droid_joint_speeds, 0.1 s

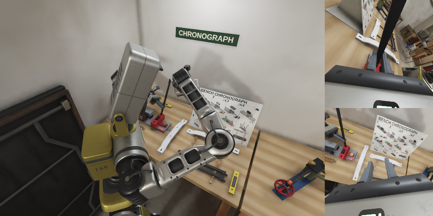R joints 110 4 -68 95 -99 86 22, 397 137 425, 47 45 -76, 87 -37 32, 33. L joints 9 97 -57 77 11 74 78, 339 461 126, 47 -82 -33, -68 -57 46, 13. Torso joints 432. Base. Camera 63 -502 886, 22 76 -61, 96 -28 -1

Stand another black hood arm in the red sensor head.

[0.00, 0.00, 0.00, 0.00, 0.00, 0.00, 0.00, 0.70, 0.00, 0.00, -0.01, 0.01, 0.01, -0.01, -0.04, 1.00, -0.001, 0.000, 0.000, 0.00]
